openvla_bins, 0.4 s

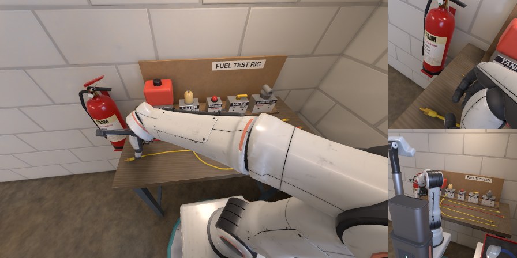R -250 94 592, -26 77 58, -30 -63 71, 12, tips 24 43 155, 25 91 157, 9 61 105, -14 57 93, -30 56 85. Base. Camera 1407, 0 -68 -73

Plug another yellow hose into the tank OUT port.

124 132 129 128 128 128 22 128 128 128 128 128 128 128 128 128 128 128 128 128 128 128 128 128 128
